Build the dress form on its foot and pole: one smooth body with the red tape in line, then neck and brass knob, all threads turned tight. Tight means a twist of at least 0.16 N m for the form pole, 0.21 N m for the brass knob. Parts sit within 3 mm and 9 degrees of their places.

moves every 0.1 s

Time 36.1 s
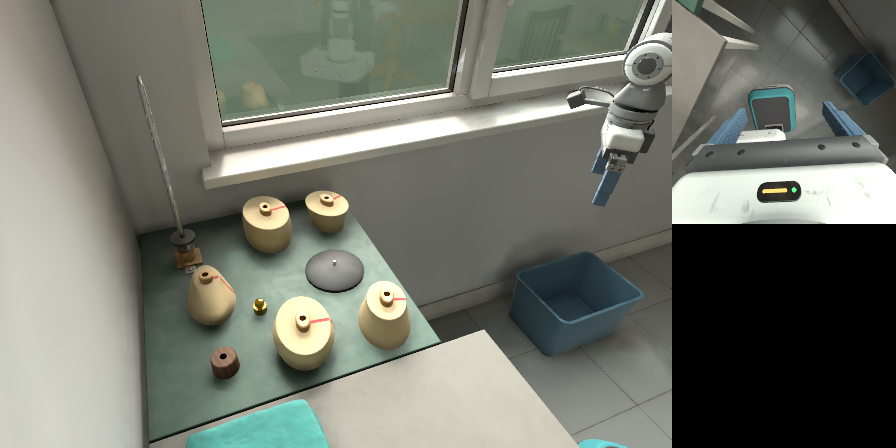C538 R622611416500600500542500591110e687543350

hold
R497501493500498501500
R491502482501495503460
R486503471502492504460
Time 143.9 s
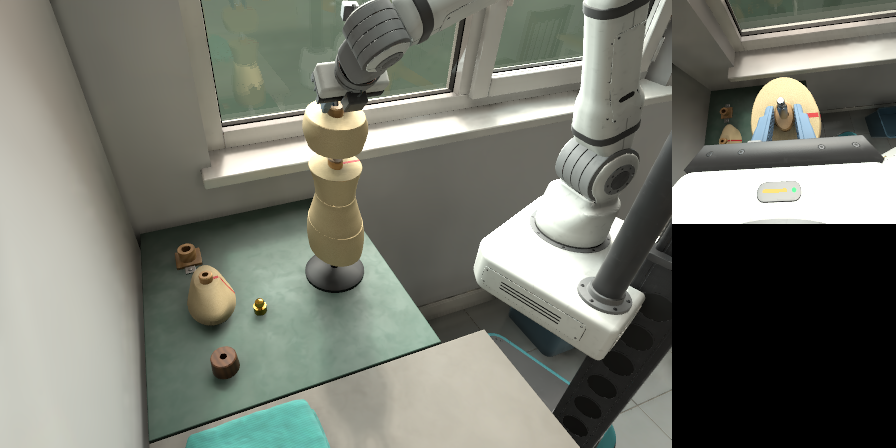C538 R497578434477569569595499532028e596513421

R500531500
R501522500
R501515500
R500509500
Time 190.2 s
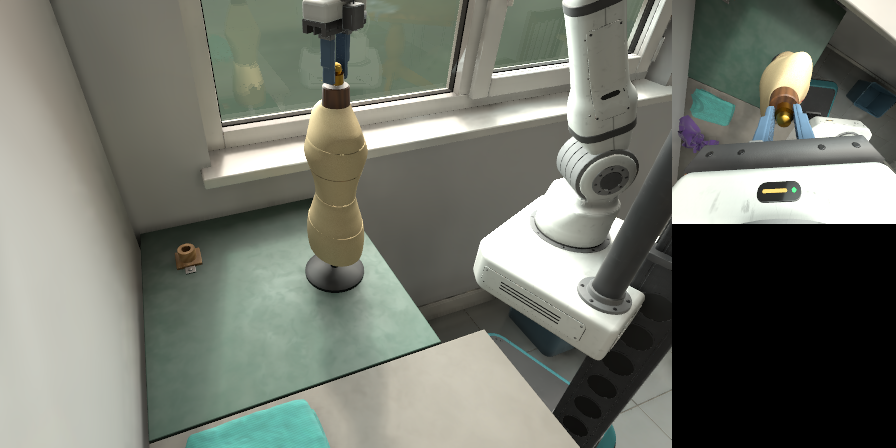C538 R498566432500600500568500573026e591515432

R502500499500556500500
R502500499500557500500
R502500499500557500500
R501500499500556500500
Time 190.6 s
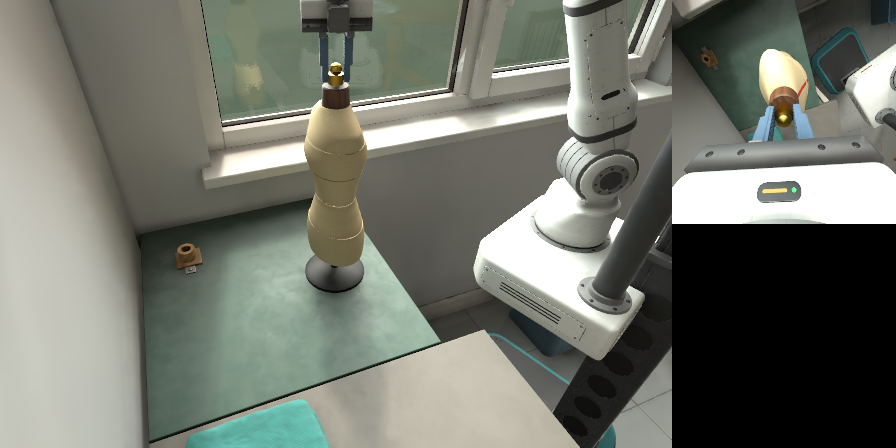C538 R498566432500600500600500499026e591515432

R501500499500556500500
R501500499500557500500
R501500499500557500500
R501500499500557500500
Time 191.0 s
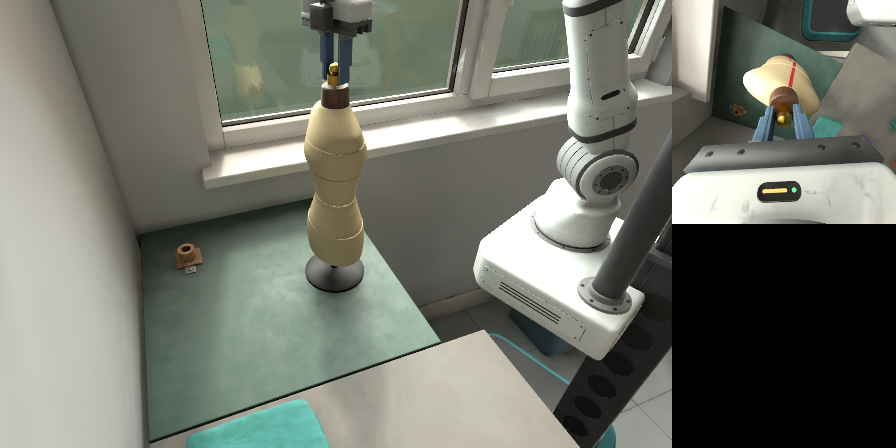C538 R498566432500600500566500425026e591515432

R501500499500553500500
R500500499500534500500
R500500499500515500511
hold
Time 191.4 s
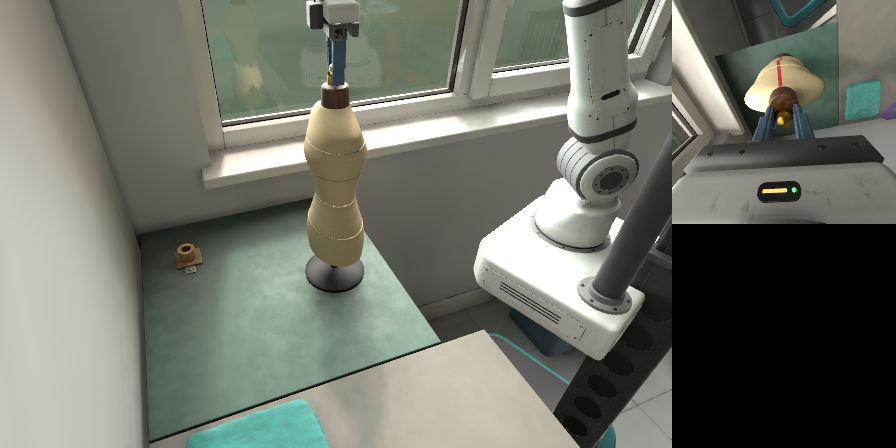C538 R498566432500600500521500402026e591515432

hold
hold
R500500501500496500500
R500500501500477500500
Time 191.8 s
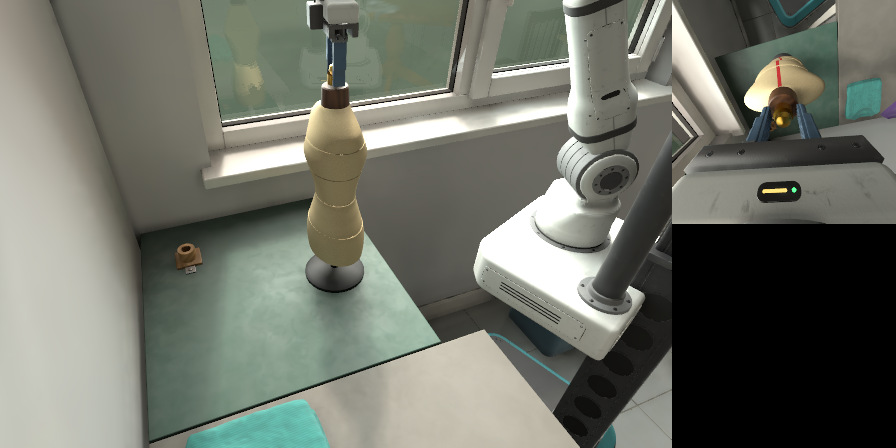C538 R498566432500600500521500402037e591515432

R500500500500456500500
R500500500500446500500
R500500500500444500500
R500499500500444500500
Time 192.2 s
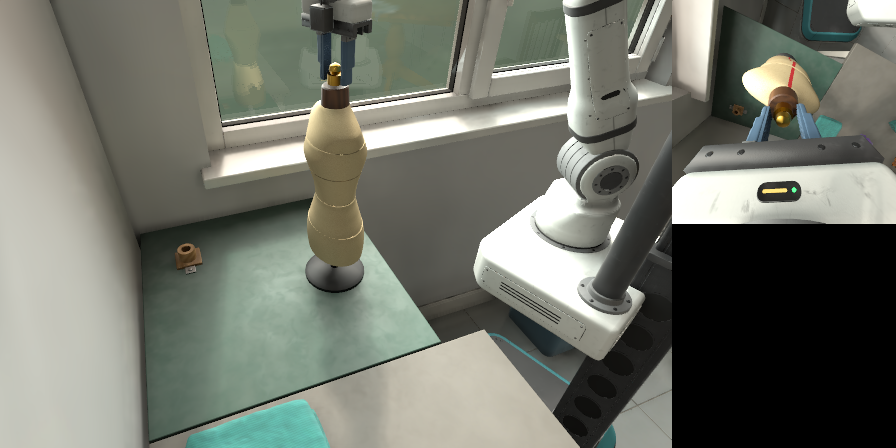C538 R498566432500600500581500441037e591515432

R501499500500444500500
R501500500500444500500
R500500500500444500500
R500500500500444500500
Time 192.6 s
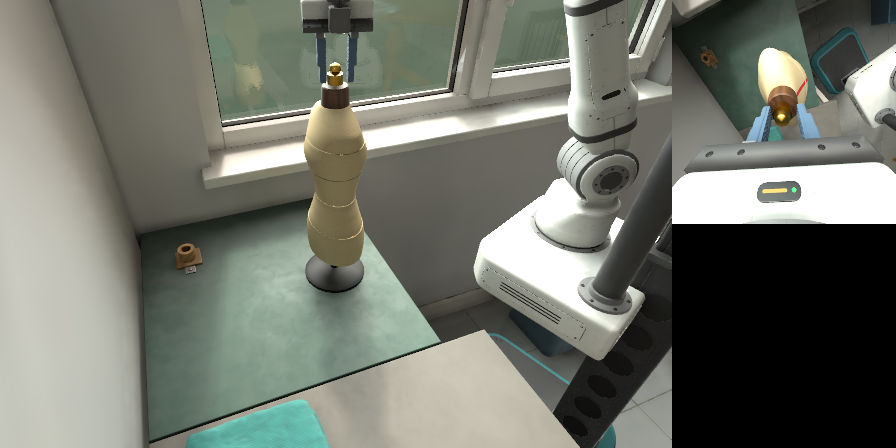C538 R498566432500600500600500510037e591514432

R500500500500444499500
R500500500500444500500
R500500500500444500500
R500499500500445500500
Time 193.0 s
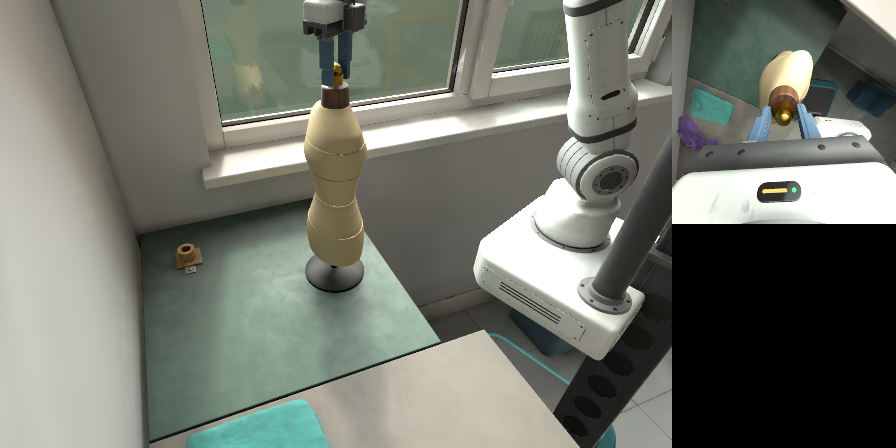C538 R498566432500600500560500580037e591515432

R500499500500444500500
R500500500500444500500
R500500500500444500500
R500500500500444500500
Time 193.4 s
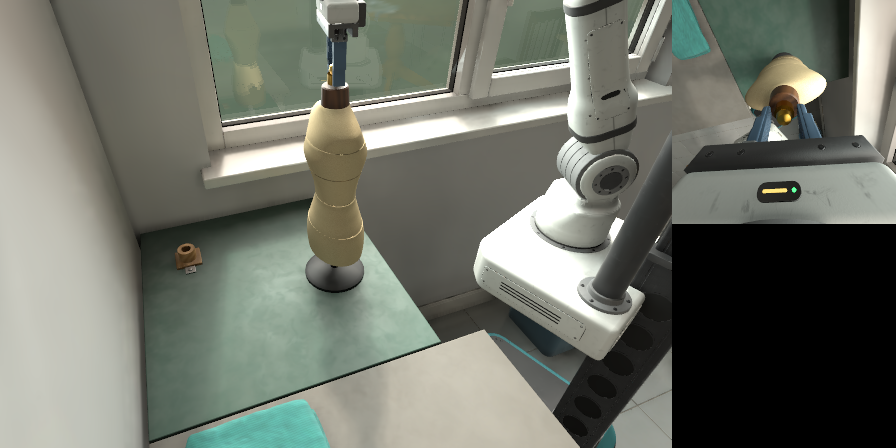C538 R498566432500600500471500596037e591515432

R500500500500444500500
R500500500500444500500
R500500500500444500500
R500500500500444500500
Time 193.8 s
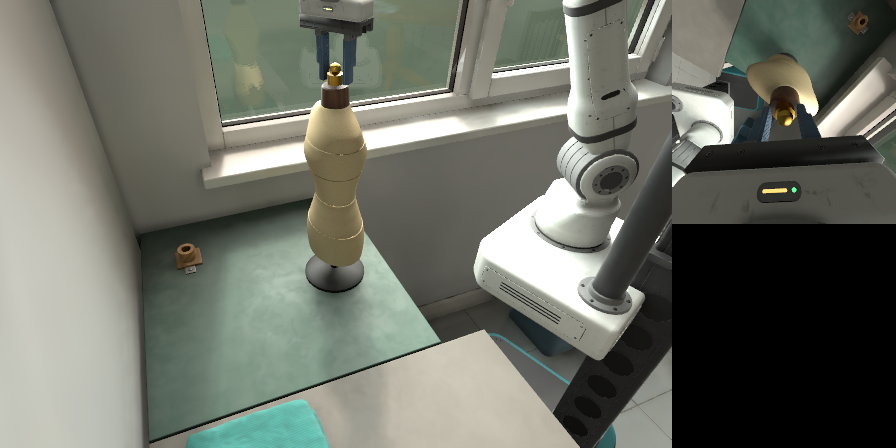C538 R498566432500600500415500552037e591515432

R500500500500444500500
R501499500500444500500
R500499500500444500500
R500500500500444500500
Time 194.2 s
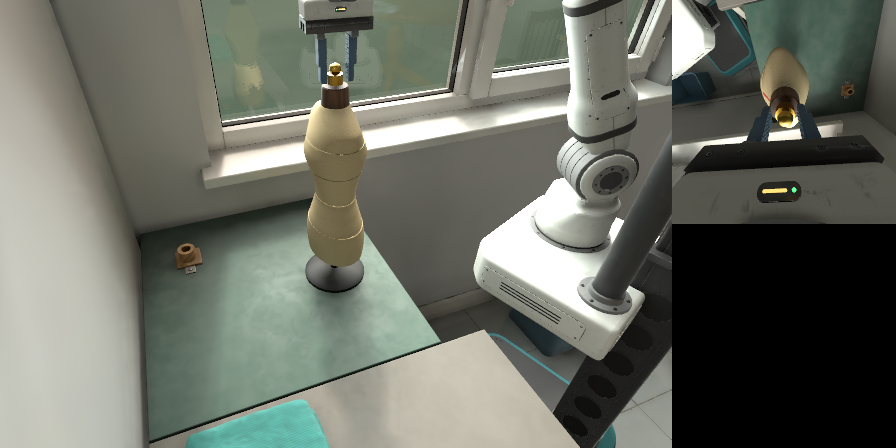C538 R498566432501600500407501463037e590515432

R500500500500447500500
R500500500500462500500
R500500500500479500500
R500500500500491500500
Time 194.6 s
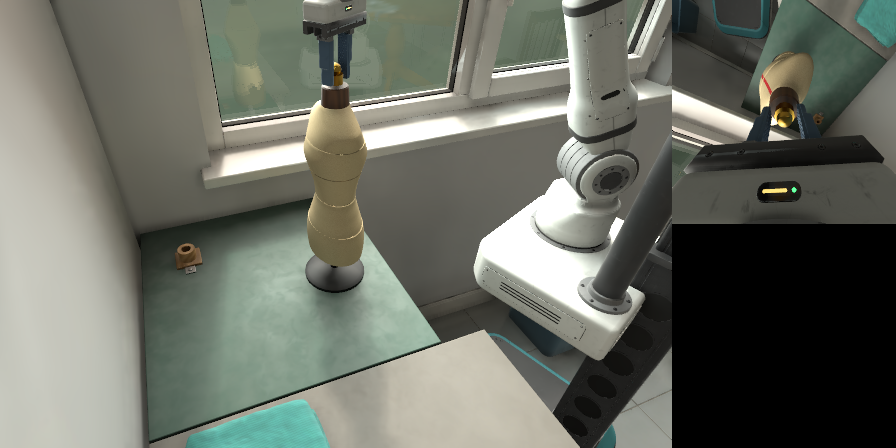C538 R498566432501600500442501418037e590515432

hold
hold
R501500500500500500464
hold
hold
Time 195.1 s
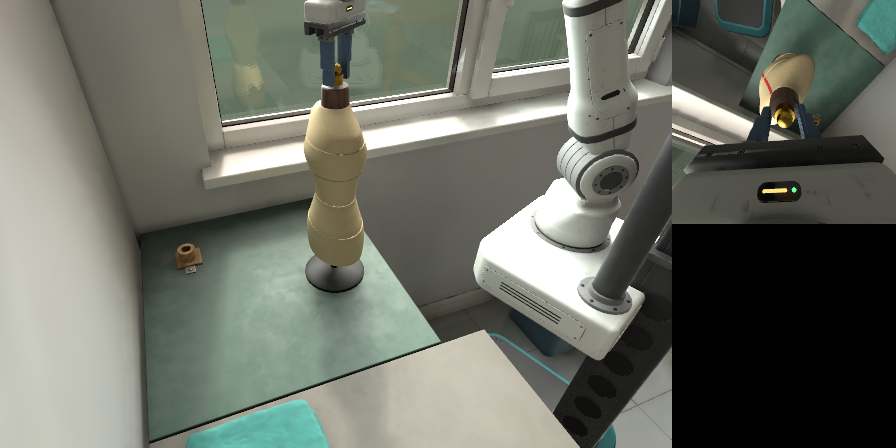C538 R498566432501600500445501417033e591515432

hold
hold
hold
hold
hold
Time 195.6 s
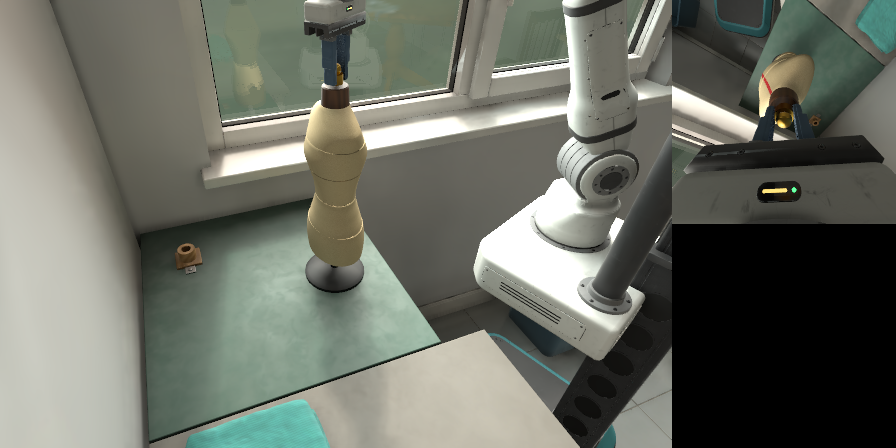C538 R498566432501600500445501417026e591515432

R500499501500523500500
R500499501500547500500
R500500501500556500500
R500500501500556500500
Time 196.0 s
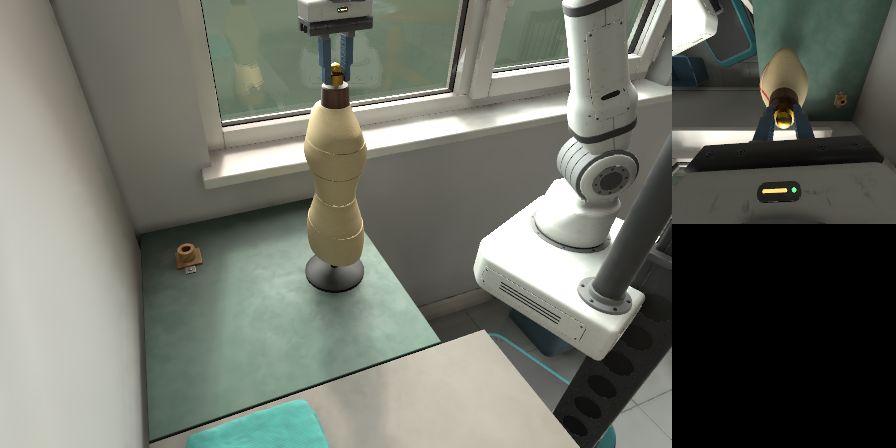C538 R498566431501600500406501467026e590515432

R501499501500556500500
R501499501500556500500
R501500501501556500500
R501500501501557500500
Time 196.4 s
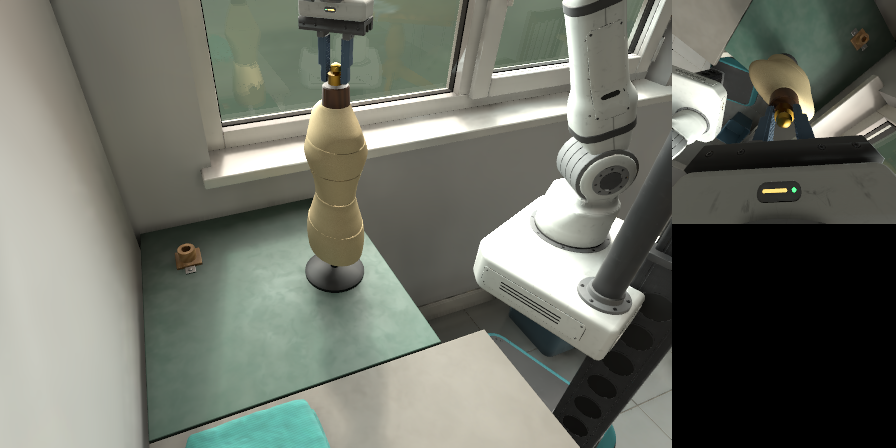C538 R498566431500600500412500547026e591515432

R501500501500557499500
R501500501500556499500
R502500500500556499500
R502500500500556499500
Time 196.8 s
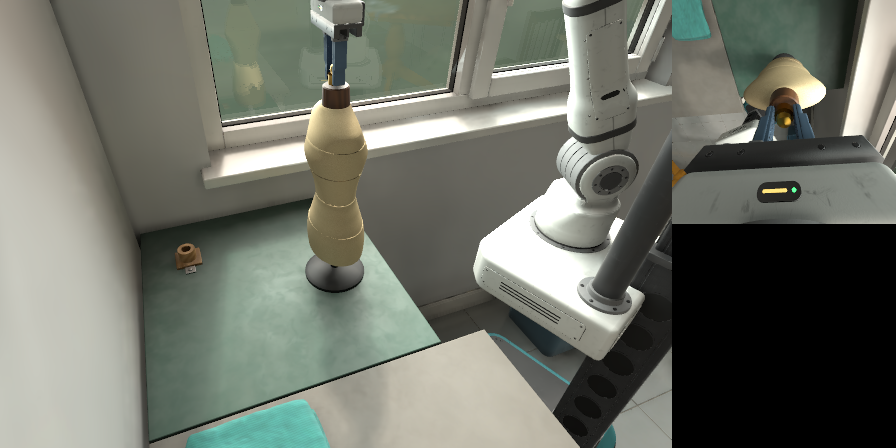C538 R498566432500600500475500597026e591515432

R502500500500557499500
R502500500500557499500
R502500500500556499500
R502500500500556499500
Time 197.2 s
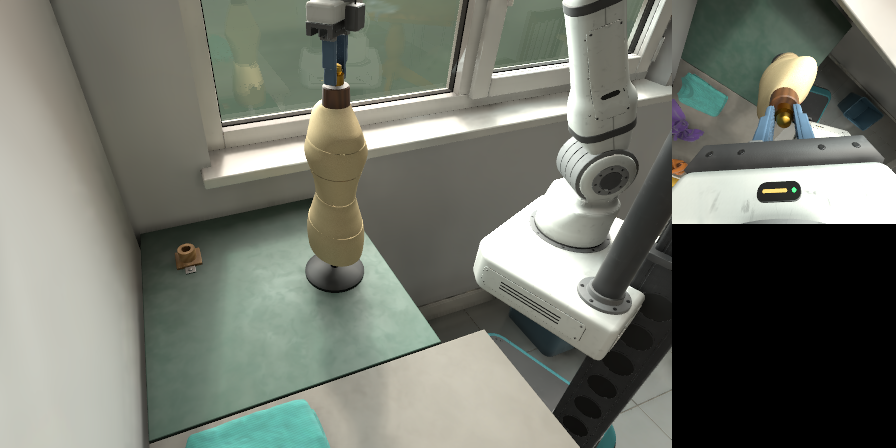C538 R498566432500600500546500589026e591515432

R502500499500556499500
R502500499500556499500
R502500499500556499500
R502500499500557499500
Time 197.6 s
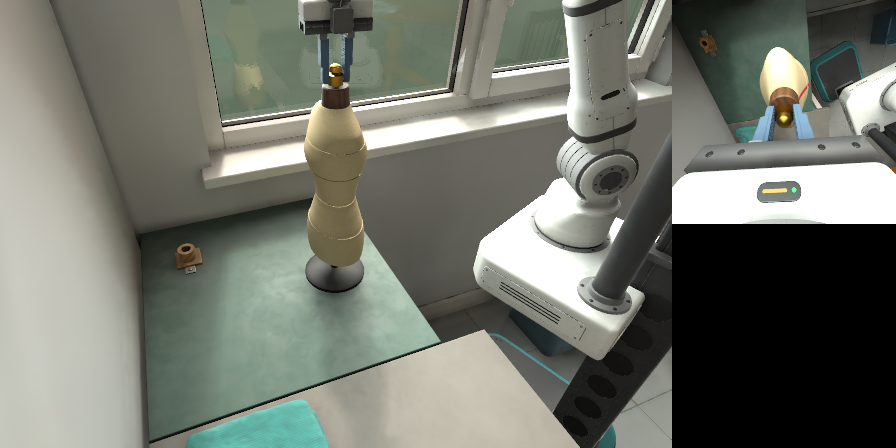C538 R498566432500600500599500516026e591515432

R502500499500557499500
R501500498500556499500
R501499498500556499500
R501499498500556500500
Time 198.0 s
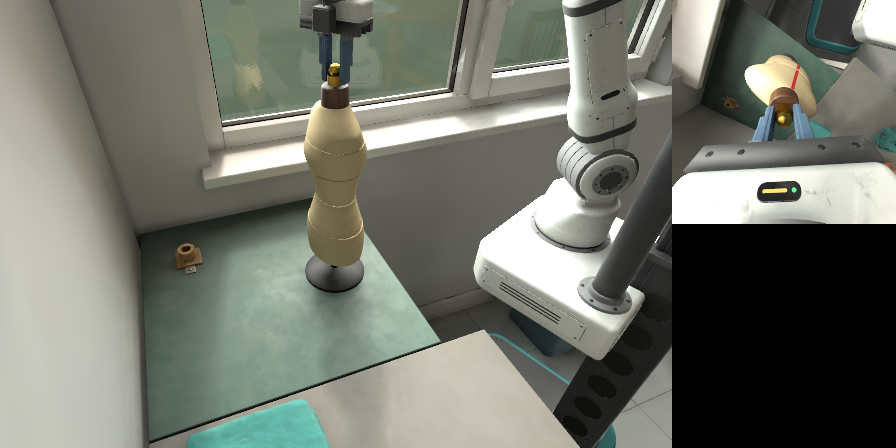C538 R498566432500600500584500446026e591515432

R501500498500556500500
R500500499500554500500
R500499499500539500500
R500499499500522500511
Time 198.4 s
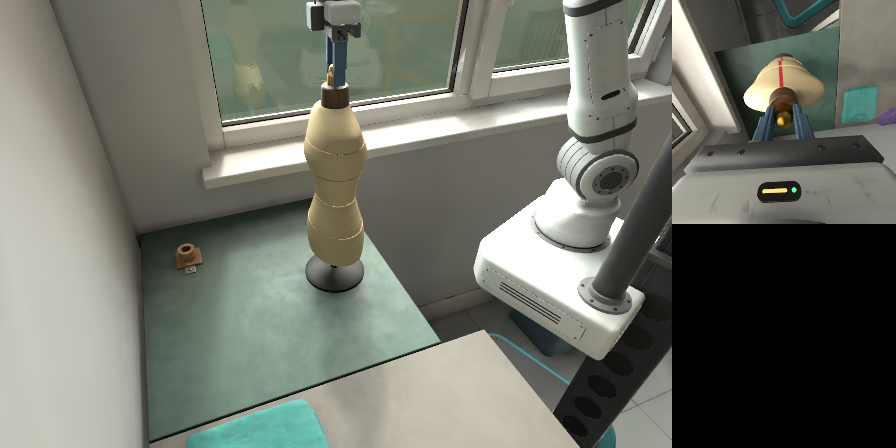C538 R498566432501600500524500403026e591515432

R500499499500509500500
hold
R500500500
R500500500500496500500
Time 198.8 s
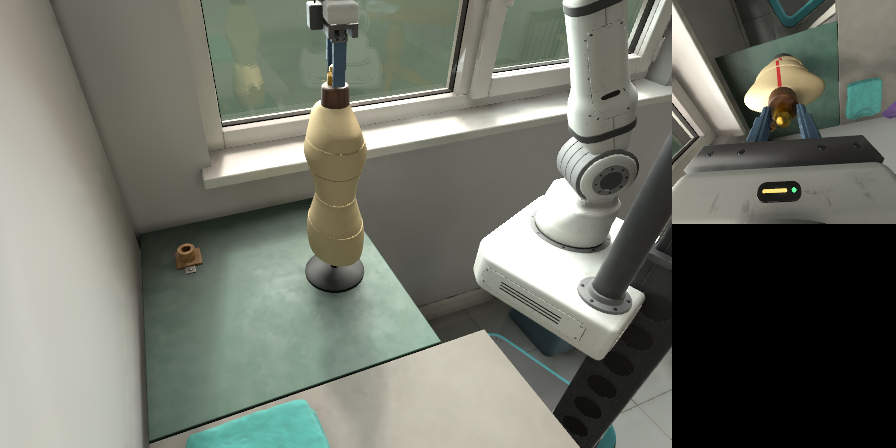C538 R498566432501600500520500402037e591515432

R500500500500477500500
R500500500500456500500
R500500500500446500500
R500500500500445500500
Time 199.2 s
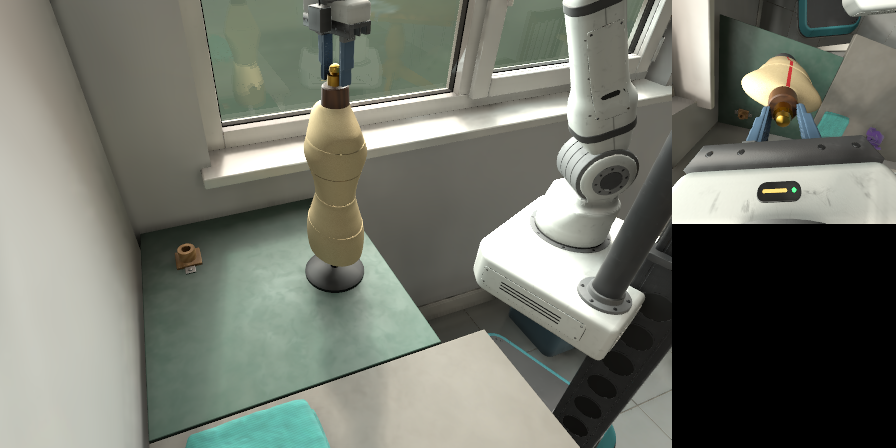C538 R498566432500600500574500433037e591515432

R500500500500444500500
R501500500499444500500
R501500500499444500500
R500500501500444500500
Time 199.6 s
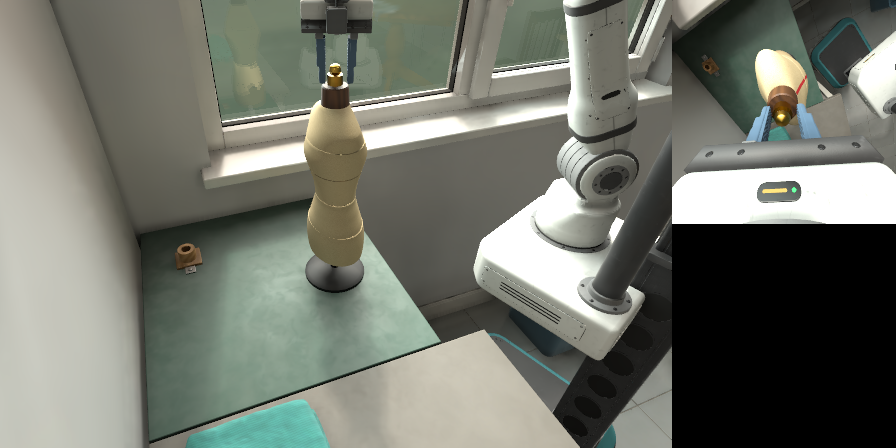C538 R498566432500600499600500509037e591514432

R500500500500444500500
R500500500500444500500
R500499500500444500500
R500499500500444500500
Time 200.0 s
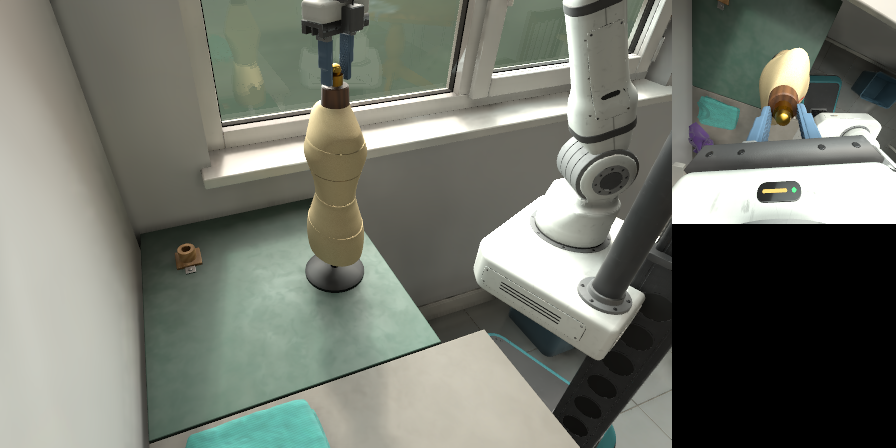C538 R498566432501600500560500580037e591515432

R500500500500444500500
R500500500500444500500
R500500500500444500500
R500500500500444500500
